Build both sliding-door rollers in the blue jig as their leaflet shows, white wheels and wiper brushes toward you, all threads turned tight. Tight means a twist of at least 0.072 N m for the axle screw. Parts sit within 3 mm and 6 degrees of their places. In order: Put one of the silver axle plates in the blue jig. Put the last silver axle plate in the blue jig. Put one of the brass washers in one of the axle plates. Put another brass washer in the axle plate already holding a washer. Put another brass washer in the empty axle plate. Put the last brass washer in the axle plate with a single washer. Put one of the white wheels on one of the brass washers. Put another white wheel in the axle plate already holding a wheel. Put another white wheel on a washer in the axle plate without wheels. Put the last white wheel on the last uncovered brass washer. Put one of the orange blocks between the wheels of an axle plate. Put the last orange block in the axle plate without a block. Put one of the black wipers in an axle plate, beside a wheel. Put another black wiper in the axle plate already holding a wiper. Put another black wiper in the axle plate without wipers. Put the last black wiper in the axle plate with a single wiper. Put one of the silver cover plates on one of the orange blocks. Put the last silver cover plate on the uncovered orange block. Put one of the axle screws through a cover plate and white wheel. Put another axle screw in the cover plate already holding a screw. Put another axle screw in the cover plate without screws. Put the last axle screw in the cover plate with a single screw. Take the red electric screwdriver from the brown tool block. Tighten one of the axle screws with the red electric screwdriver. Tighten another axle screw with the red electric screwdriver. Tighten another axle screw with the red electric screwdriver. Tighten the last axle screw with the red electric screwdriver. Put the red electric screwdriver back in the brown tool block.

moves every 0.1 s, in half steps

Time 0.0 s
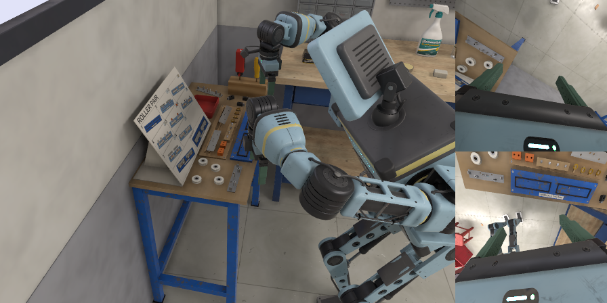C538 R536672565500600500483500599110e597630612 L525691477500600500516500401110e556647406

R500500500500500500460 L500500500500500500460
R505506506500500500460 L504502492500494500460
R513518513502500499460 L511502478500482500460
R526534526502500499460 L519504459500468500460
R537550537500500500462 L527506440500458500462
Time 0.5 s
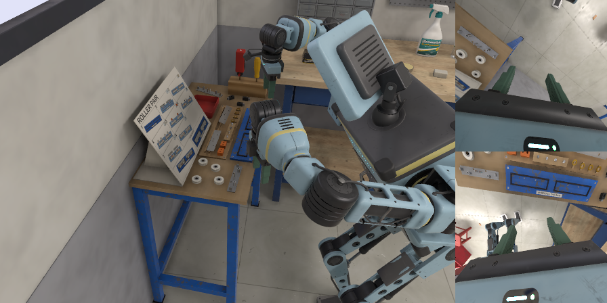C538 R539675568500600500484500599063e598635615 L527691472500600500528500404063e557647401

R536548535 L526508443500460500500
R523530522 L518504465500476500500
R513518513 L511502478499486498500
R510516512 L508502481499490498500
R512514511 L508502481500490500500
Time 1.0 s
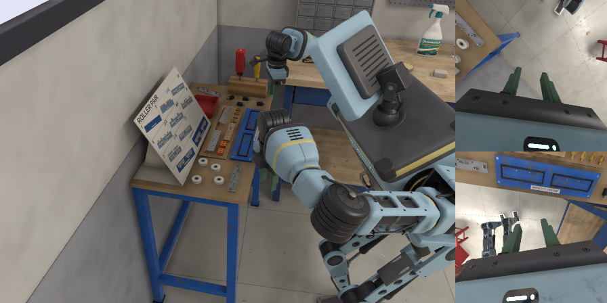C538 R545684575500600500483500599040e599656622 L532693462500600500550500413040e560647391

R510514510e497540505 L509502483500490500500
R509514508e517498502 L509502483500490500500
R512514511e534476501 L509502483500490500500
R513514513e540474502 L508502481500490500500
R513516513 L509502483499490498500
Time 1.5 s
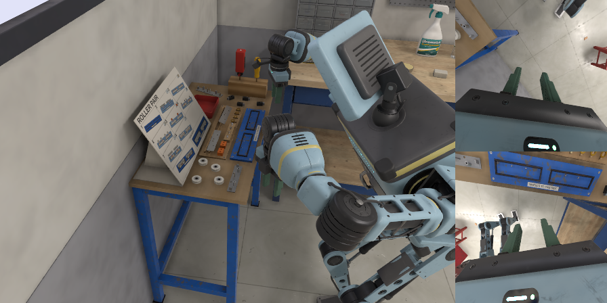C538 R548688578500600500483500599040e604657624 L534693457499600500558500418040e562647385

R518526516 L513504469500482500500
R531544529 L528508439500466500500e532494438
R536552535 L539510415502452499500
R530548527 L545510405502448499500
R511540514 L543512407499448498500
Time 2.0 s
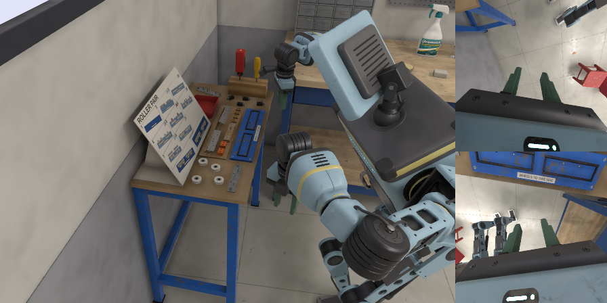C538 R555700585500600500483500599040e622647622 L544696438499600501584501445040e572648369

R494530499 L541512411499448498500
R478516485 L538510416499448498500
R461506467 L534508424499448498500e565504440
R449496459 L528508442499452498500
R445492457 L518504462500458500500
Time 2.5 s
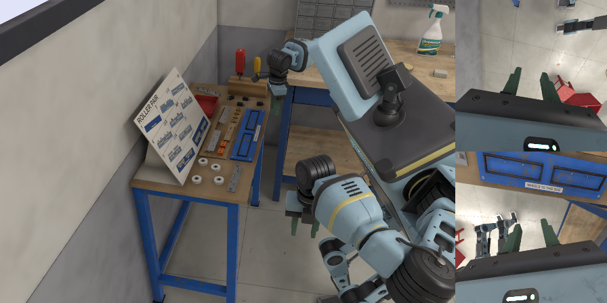C538 R546702578500600500483500599040e610654624 L553698419500600500599500489040e589650352

R445488457 L510502477500464500500
R447488456e375622482 L507502484500468500500
R449488456e391588469 L504502489499476498500
R449486456e407538464 L504500492499482498500
R449486456e425502468 L502502493500486500500
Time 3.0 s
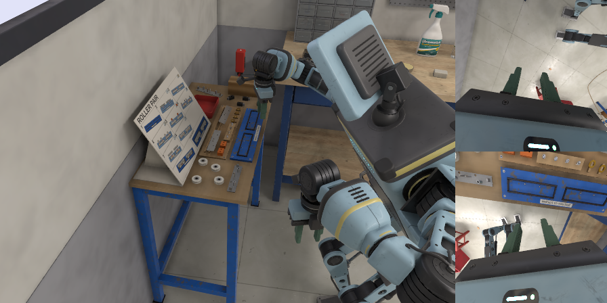C538 R532698565500600500483500599040e581677618 L554698415500600500599500513040e593650349

R442484449e422488460 L502500496
R431482440e420480454 L502500499500498500500
R422482434e414480443
R421480433e421474440
R422480432e429464437
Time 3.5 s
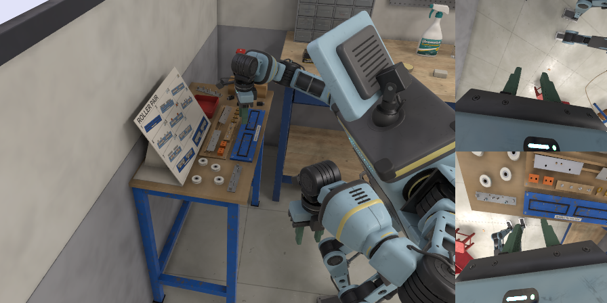C538 R515694551501600500483500599040e560672604 L554699415500600500599500515040e594651348

R421476430e435454434
R429484437e450454440 Le499512498
R438484448e462454446 Le500500500
R453484461e475456459 Le503490500
R466494471e482468468
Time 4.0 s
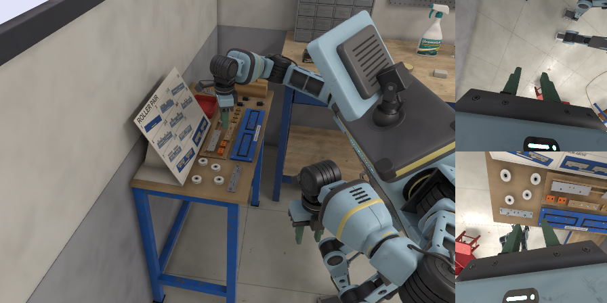C538 R497689534500600501483499599040e547660589 L554699415500600500599500515040e594650348

R478496482e489480480
R486496488e496482488
R493502495
hold
R500496500
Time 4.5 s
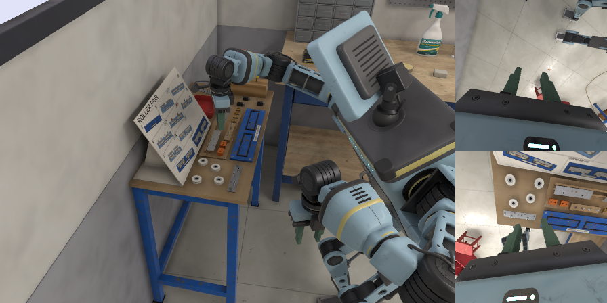C538 R495688532500600500483500599040e546656585 L554698415500600500599500515040e594650348

hold
R497500500
R480494498496498511500
R461486496492496522500
R449480494491494527500
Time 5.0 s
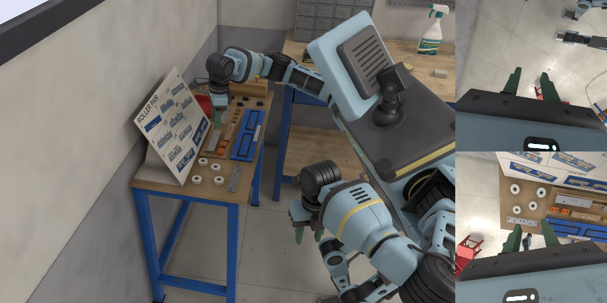C538 R491687531492600497482501598040e546656586 L554699415500600500599500515040e594650348

R445474495492492532500
R436466497492490537500
R429456498491488543500
R419440498494484551500e510488510
R412424502498482558500
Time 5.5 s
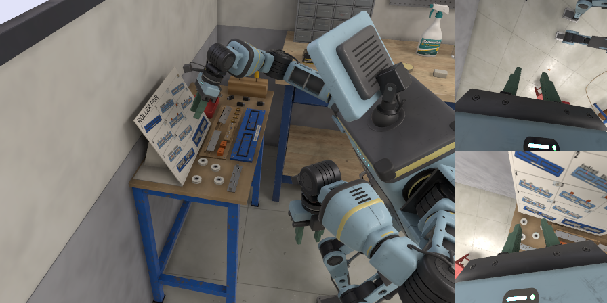C538 R472676530458590487471500596040e547655587 L554699415500600500599500515040e594650348

R413408503501480566500
R415394506505478570500
R425382509511476571500
R439378507515478570500e509492511
R452370507519478572500e510492512
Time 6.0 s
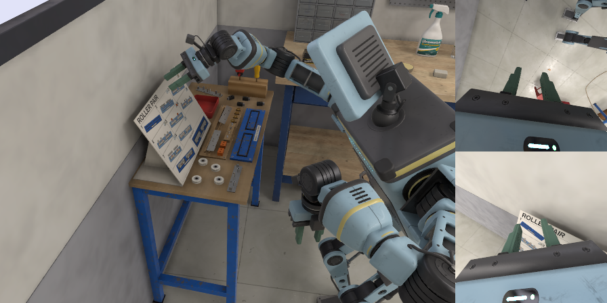C538 R452648532417551478460472587040e549653590 L554698415500600500599500515040e594650348

R465366505525478572500e514494514
R480366503530480573500e513496513
R494362499534480575500e507498509
R512368493539482574500e507496509
R526376487542484574500e512494511
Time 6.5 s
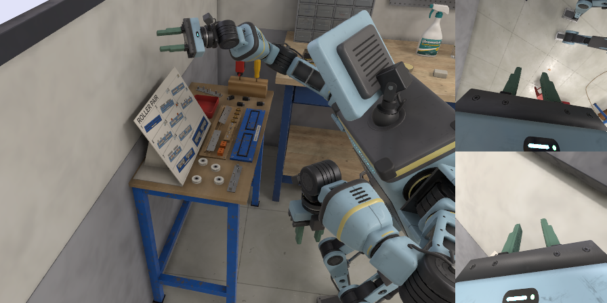C538 R449609531406493465483424563040e552652592 L554699415500600500599500515040e594650348

R541384480546486576500e512492511
R551392474548488577500
R559412468550490572500
R565428463553490573500
R572446458555492572500
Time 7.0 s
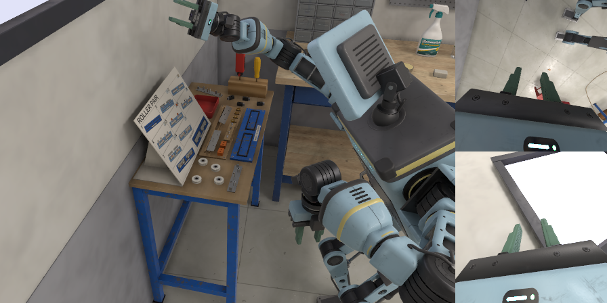C538 R464585523431455443538411524040e555648595 L554699415500600500599500515040e594650348

R576462454556492570500
R577484452555492569500
R575502450555492566500
R571522448558492566500
R570538449561492569500
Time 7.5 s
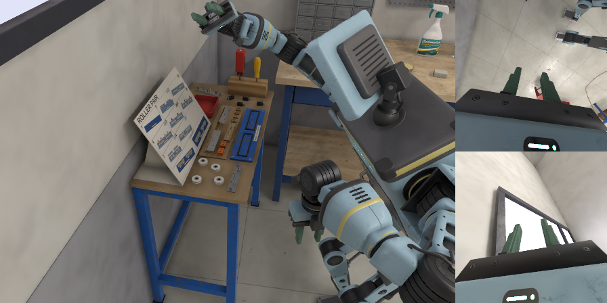C538 R484585511465459416586449490040e559643597 L554699415500600500599500515040e594650348

R561556454560490565500
R556572458560488562500
R549588466560486562500
R542600472563484562500
R532612482563482560500
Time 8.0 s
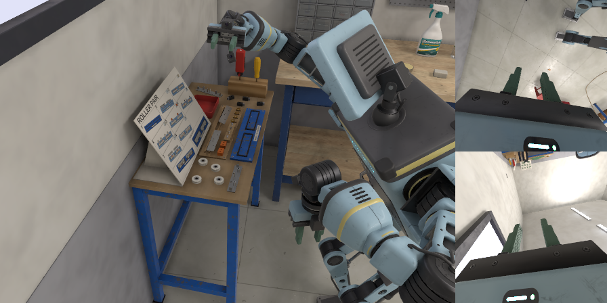C538 R498607502491499400599514491040e559642597 L554699415500600500599500515040e594650348

R527618492565480556500e492506493
R518630503565476553500e491504492
R510636515567474552500e493496491
R504636527569472547500e495492491
R499630537567470542500e491498489
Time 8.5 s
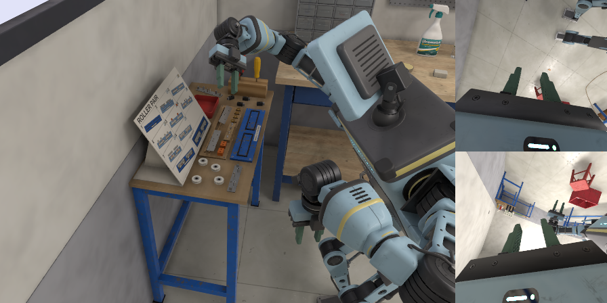C538 R501642506501554416578552535040e558642595 L554698415500600500599500515040e594650348

R493626546566466537500e483506485
R490626554567464533500
R487620561569462529500
R485616568571458525500
R482608568570456521500e483488473
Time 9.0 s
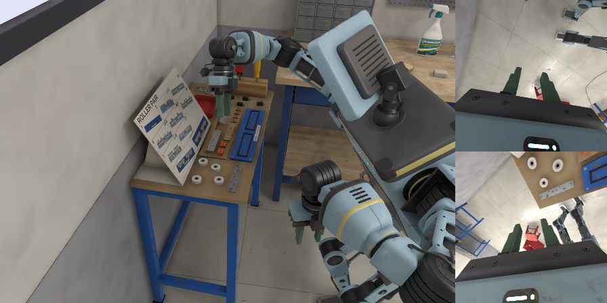C538 R498675522503594465542531585040e554643591 L554699415500600500599500515040e594650348

R480594562565458514500
R485570548552466510500
R488550533538474506500
R494526518521486504500
hold
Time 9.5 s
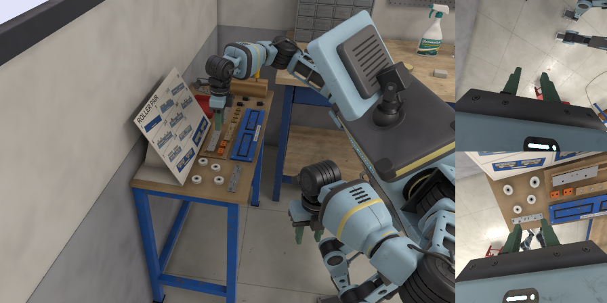C538 R495689532500600500518500598040e550642585 L554699415500600500599500515040e594650348

hold
hold
hold
Re505484496
Re511470494
Re510466490
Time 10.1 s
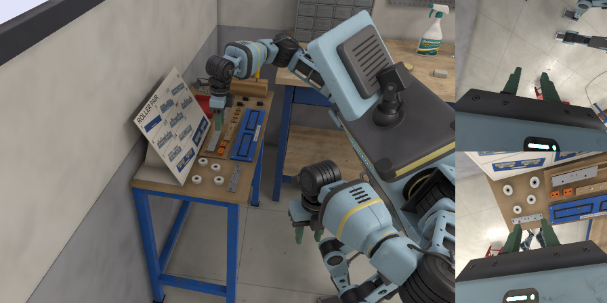C538 R495689532500600500518500598040e551639585 L554699415500600500599500515040e594650348

Re510468490
Re510466487
Re510468487
hold
hold
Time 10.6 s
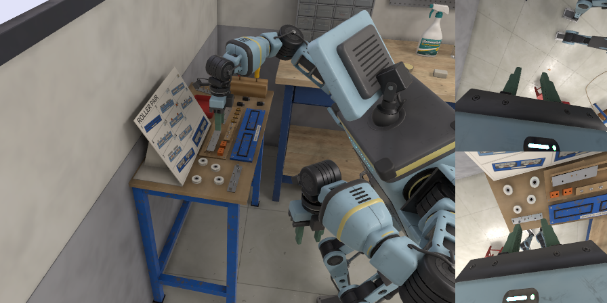C538 R495689532500600500518500598040e554631582 L554698415500600500599500515040e594650348

hold
hold
B501498499
B501495498
B502492496
B503489495
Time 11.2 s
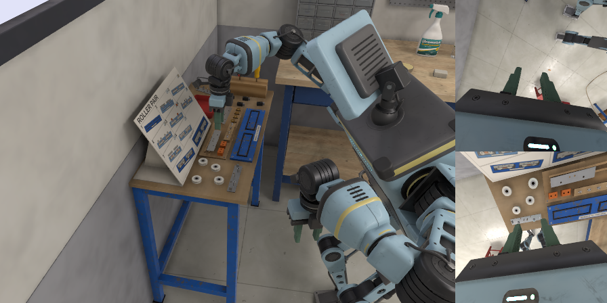C538 R494689534500600500518500598040e554631584 L553699417500600500599500514040e592650350

B504486493
B505483492
B506480491
B507477490
B507475488
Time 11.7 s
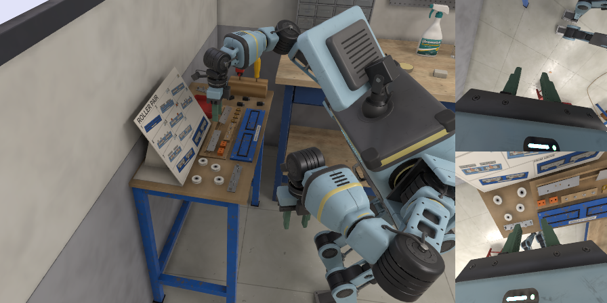C538 R492689548500600500522500598040e552631596 L547699429500600500599500511040e584650361

B508473487
B508471486
B509469485
B509467484
B510465484
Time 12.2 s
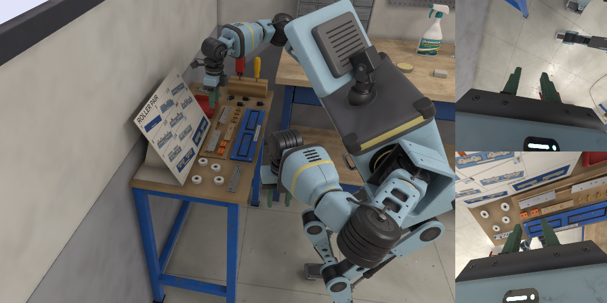C538 R489689571500600500527500596040e552631616 L537699450500600500600500506040e570650380

B510463483
B511462482
B511461482
B511461482
B511460481
